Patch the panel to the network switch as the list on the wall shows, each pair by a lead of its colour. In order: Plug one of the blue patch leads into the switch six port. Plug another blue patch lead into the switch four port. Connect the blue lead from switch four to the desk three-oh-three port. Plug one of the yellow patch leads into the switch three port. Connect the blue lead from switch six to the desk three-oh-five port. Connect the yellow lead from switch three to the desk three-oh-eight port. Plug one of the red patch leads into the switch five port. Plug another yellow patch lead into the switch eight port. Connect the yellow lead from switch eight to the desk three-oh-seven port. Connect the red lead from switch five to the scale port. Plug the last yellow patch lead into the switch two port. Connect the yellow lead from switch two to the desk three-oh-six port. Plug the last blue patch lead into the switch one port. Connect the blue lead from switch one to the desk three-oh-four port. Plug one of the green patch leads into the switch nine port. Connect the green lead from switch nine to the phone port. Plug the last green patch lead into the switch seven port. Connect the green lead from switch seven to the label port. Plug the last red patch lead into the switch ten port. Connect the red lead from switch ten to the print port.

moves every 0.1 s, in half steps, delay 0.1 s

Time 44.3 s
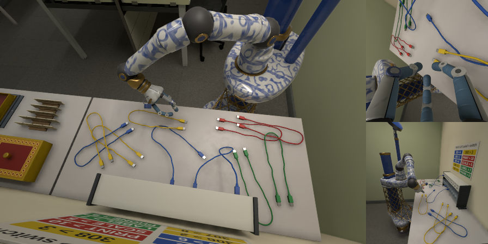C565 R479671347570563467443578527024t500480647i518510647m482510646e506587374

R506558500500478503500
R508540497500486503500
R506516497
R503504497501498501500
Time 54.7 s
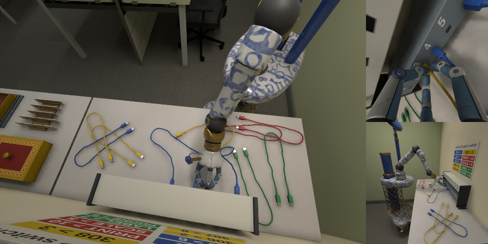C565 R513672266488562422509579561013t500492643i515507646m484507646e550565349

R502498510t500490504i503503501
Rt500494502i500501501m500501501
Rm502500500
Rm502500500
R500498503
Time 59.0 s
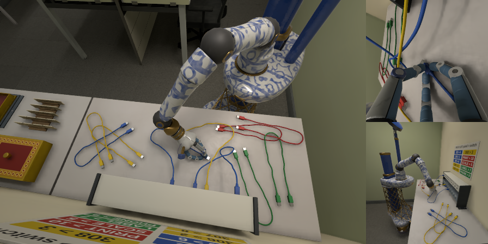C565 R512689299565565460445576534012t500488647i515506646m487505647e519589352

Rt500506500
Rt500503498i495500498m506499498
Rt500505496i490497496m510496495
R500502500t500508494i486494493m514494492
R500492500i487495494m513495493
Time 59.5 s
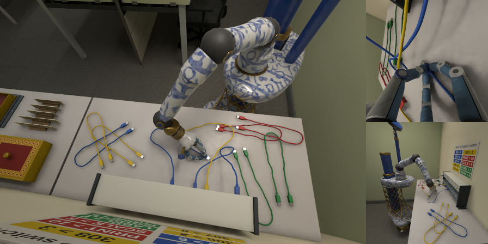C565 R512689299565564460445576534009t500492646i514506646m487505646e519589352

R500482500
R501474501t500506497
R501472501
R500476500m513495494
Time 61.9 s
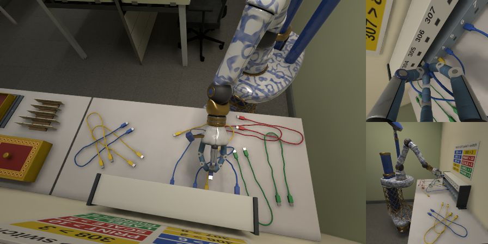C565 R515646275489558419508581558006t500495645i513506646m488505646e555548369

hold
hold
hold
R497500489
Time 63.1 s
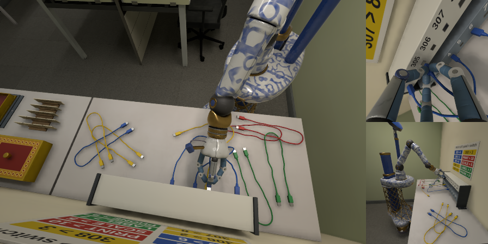C565 R514647267486558420508582557005t500495644i513506646m488506646e554551364

hold
R498500493t500508495i474491483m526491483
R498500490t500516489i466486472m535485471
R497502486t500517488i464485470m536485469
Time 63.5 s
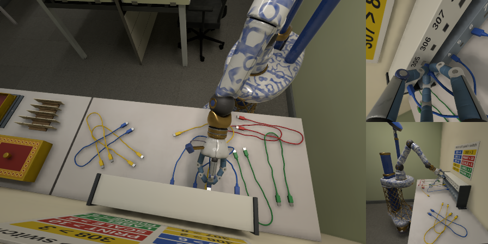C565 R514647266486558420508582557005t500496644i513506645m488506646e554552363

R497504480i464485470
R498506482t500515490m536485469
R498508479i465485471m535485470
R495506479t500520486i468482474m533482473
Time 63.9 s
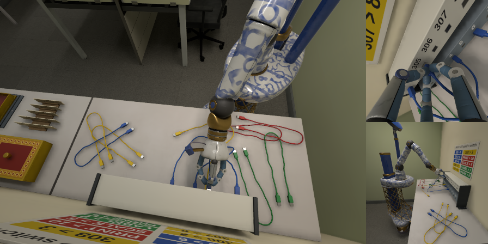C565 R514647265486558420508582557004t500498643i513506645m489506645e554552363

R495504479
R495506482
R498510484
hold
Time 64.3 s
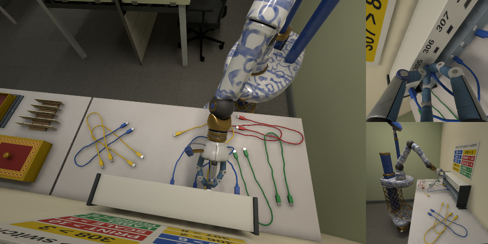C565 R513646264486558419508582557002t500500641i513506645m488505645e554553362

hold
R498506490t500509494i482490489m518490489
R500502497t500501500i499500500m501500500
Rt500499500i500501500m500501500
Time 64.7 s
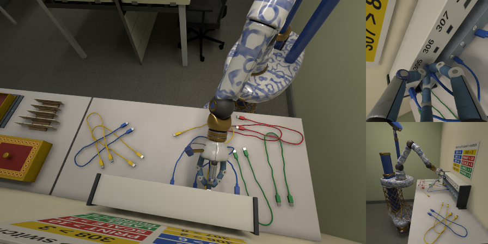C565 R514646264486558419509582557002t500500642i513506645m488505645e554552362

R500500497t500499500i501501500m499501500
R500500506t500498499i501501499m499501499
R502498513t500497500i501501500m498501500
R503496520t500488502i504503500m496503500
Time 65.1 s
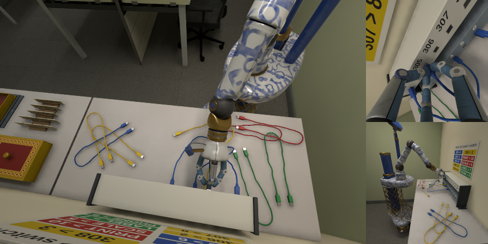C565 R514646265486558419508582557007t500498642i516507645m486507646e554552363

R502496521t500486504i504504501m496504501
Rt500488504m498502501
Ri500501501m500501501
Rt500500501i498500500m502500500
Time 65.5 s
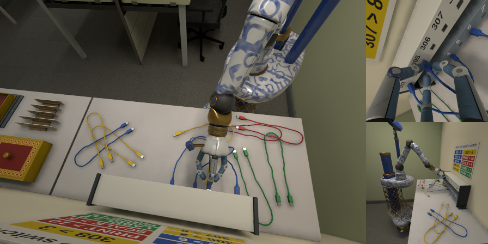C565 R514646268486558419508582557023t500484646i519511646m482510646e555550365

Rt500504501i496498500m505498500
Ri496498500
Rt500505500i496498500m504497500
Rt500505500i496498500m504497500
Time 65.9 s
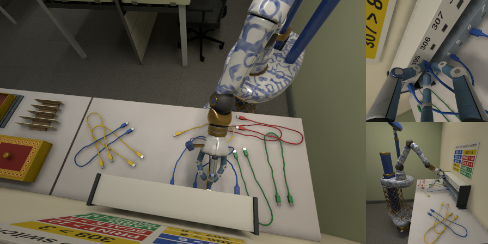C565 R514646268486558419508582557016t500487647i516509647m486508647e555550365

Rt500505500i496498500m504497500
Rt500505500i496498500m505497500
Rt500505500i496497500m501500500
Rt500504500i496497500m500500499
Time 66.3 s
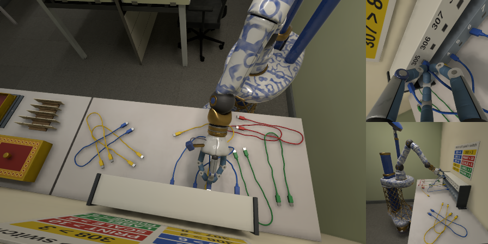C565 R514646268486558419508582557006t500493647i512507647m490506647e555550365

Rt500501500i499499500m502499499
Rt500505497i493496496m510495496
Rm510494496
Rt500505497i493496496m510494495
Rt500502499i496498498m506496497
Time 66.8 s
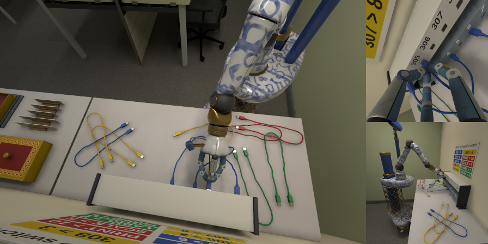C565 R514646268486558420508582557001t500496646i509506646m491506647e555550365

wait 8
R500500494
R498500490
R498502487
R498502484i496497498
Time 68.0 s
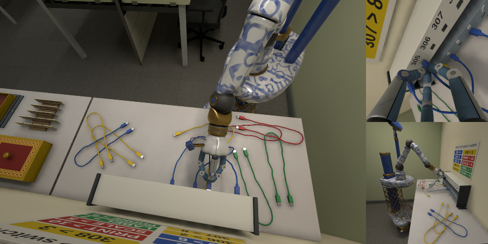C565 R514646268486558420508582557002t500496646i510507646m491507647e555550365

R498502484
hold
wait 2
R497502483
R498502479
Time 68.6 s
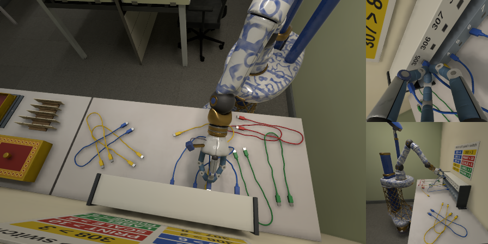C565 R514646268486558420508581558002t500497646i510508646m491507647e555551365

R498504476
R498504479
hold
Rt500503498i492494496m509493495
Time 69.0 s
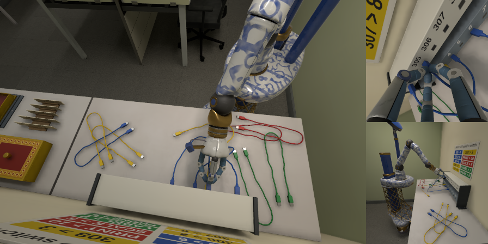C565 R514646267486558420509581558003t500497646i511508647m491508647e554551364

hold
Rt500501500i495495498m506494497
R498504482
R500502489t500496500i498497498m503496498
R501502496t500489501i503500499m497500499
R500502497t500484501i506502500m493502500
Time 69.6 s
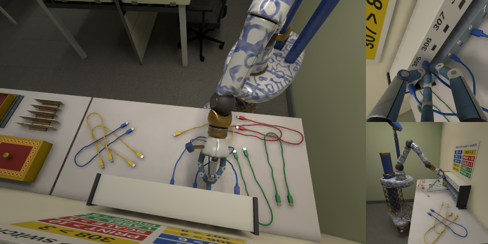C565 R514646267486558420508581558004t500495645i511507646m491507647e554551365

R500500497t500487501i506503500m491503500
R500500500i506503501
R500500503
R499498504i501500500m499501500
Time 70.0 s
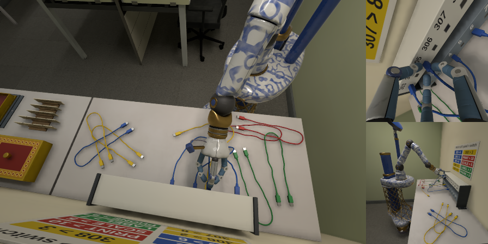C565 R514646267486558419508582557024t500481647i518511646m483510646e555551364

hold
R500500503
hold
hold
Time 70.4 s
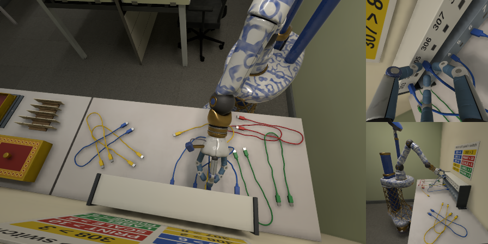C565 R514646267486558419508582557024t500480647i518510646m483510646e555551365

hold
R503486514
R503470528503498497500
R505460535510492493500
R504460537515486490500
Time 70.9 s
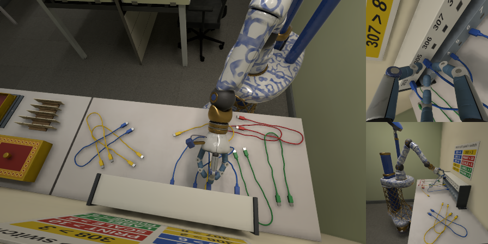C565 R515641272488559420509581558024t500480647i518510646m483510646e555547372

R501464540521480490500e509484531
R497474544531474488500e517492505
R494484550539472488500e508502491
R484504560548470491500
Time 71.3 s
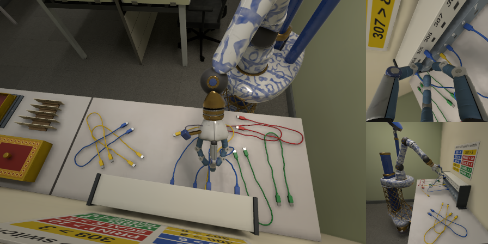C565 R516635279503570429505571570024t500480647i518510646m483510646e556545376

R476524566554468496500
R472540567555466506500
R469550570555464514500
R470552569551466524500
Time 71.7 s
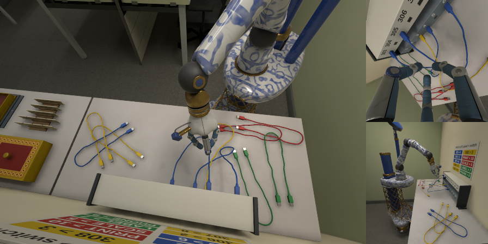C565 R511640295518591463487540591024t500480647i518510646m483510646e554548370

R473554568547466534500
R475554570539468540500
R475556570531468549500
R475556570521466553500
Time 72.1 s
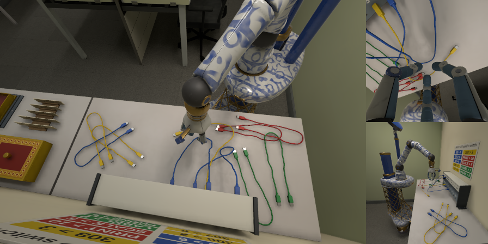C565 R503653313495600501457497590024t500480647i518510646m483510646e559551363

R476556568511466555500e566492494
R477560564500466555500
R480568556491464555500
R482574539483466547500
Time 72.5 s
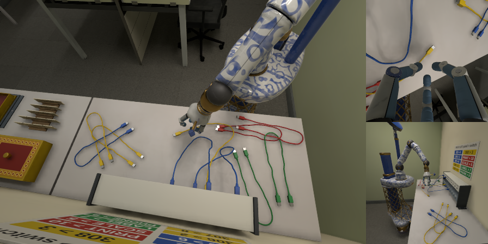C565 R497664326460591502444474578024t500480647i518510646m483510646e569550361

R483576517480470539500
R486560506484478529500
R490540502488486519500
R494520503493492510500
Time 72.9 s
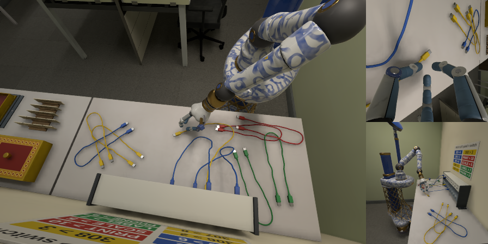C565 R493679331437575480437466569024t500480647i518510646m483510646e583568340

R499508501
R500502500
hold
hold
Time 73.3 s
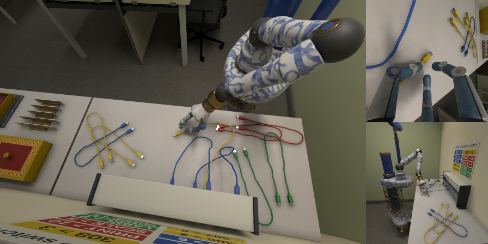C565 R492682331435572475436465568024t500480647i518510646m483510646e585575336

R486508492
R470518482
R467524479e473528479
R474524484499500499500e480528481
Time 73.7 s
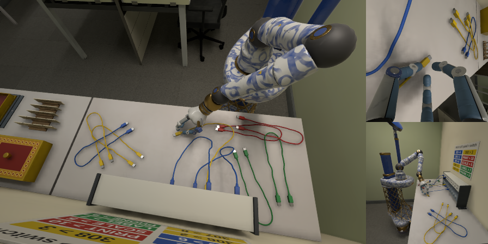C565 R488685329435572476436465568024t500480647i518510646m483510646e581577334

R484522490e483524486
R490520496
R496512499
Rt500499501i499500500
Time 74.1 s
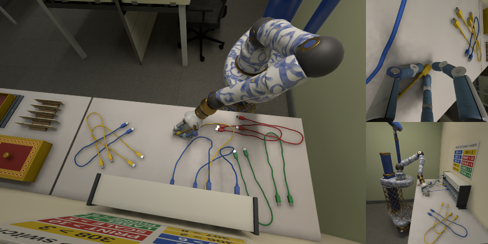C565 R485689326435572475436466569022t500483645i518510646m484511646e578582331

R499508501t500502502i496498501m502497501
Ri496498500
Rt500499502i496497500m499498501
Rt500495501i495497499m497499500
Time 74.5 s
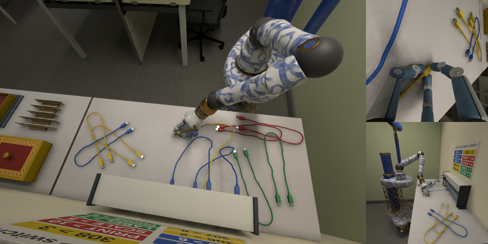C565 R485689326435572475436466569016t500487646i515509647m486511647e577582331

hold
Ri496498500
Ri496498500
Ri496498500
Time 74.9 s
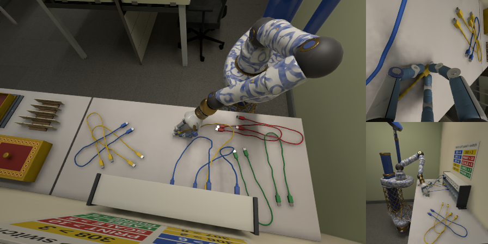C565 R485689326435572475436466569013t500486645i510506647m486511646e577582331

Ri496498500
Rt500499501i496498498m501497500
Rt500502500i493496496m505495498
hold
R499500501
R499490501i493496496
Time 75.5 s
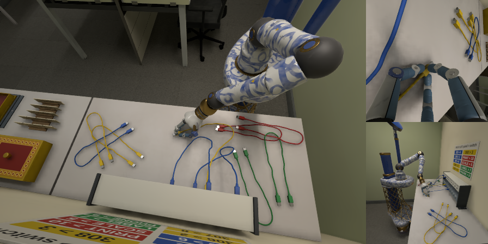C565 R485689327435572475436466569011t500486645i509505647m486510646e577582331

R500480500t500503498m505496497
R501472501t500506497m507495496
R501474501i498499499m507494496
R500478500
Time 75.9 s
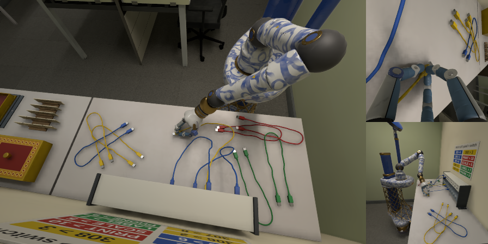C565 R485685327435572475436466568008t500486645i505502644m487509645e577578333

R499488499
R500496500
hold
Ri499499500m506493497
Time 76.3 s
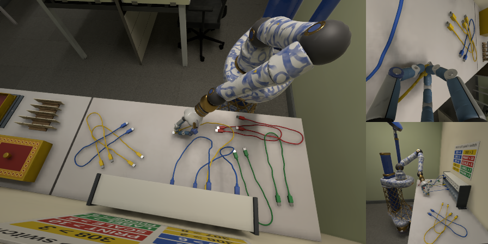C565 R485682327435572475436466568008t500486645i505502644m487509645e578575335

hold
R500498500t500506498m506492496
R500484500500490503500t500509496i495497497m510490493
R499464499499480504500t499510495e493474519
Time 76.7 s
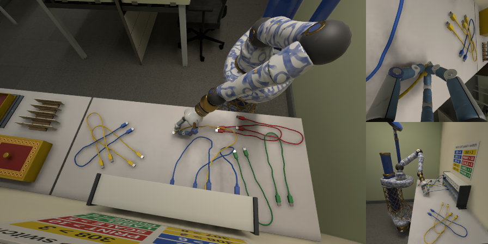C565 R485682327435572475436466568008t500486645i505502645m487509646e578575335

R498448490497470503500e488458530
R497438475496464504500t499510495i496497498m510490493e481450540
R496430458496458507500t499511495i495496497m512489492e474442550
R496420444496452507500t499511495i496497498m511489493e467440557
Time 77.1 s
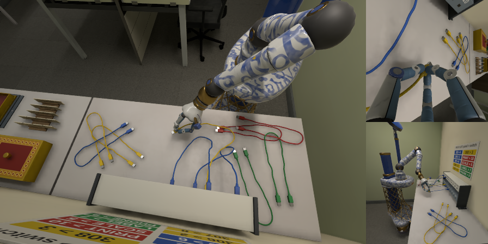C565 R485670322441569458422464551007t500486645i504502645m487509645e574563345

R494418434494448506500t499512494i494496496m513488491e462448557
R494422431492448506500t499513493i493495495m515487490e459462552
R494426422490448504500t499514492i492494494m515486489e457476539
R494432419492448503500t499514492e458492518
